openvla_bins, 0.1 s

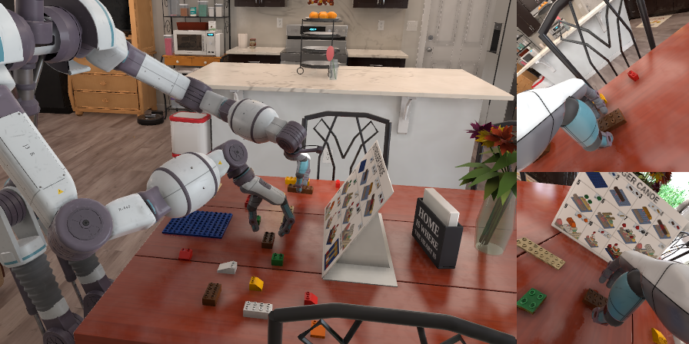R 32 164 1293, -1 93 36, 99 7 -14, 58, tips 22 19 153, 34 98 154, 9 97 154. L 161 48 1658, -1 93 37, -26 35 -90, 42, tips 22 -26 153, 33 -89 155, 9 -89 155. Base. Camera 1452, 1 -93 -36

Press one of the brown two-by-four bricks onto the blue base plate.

128 128 128 128 128 128 125 128 128 128 128 128 128 128 128 128 128 129 128 128 128 128 55 128 127 128 128 128 128 128 128 128 128 128 128
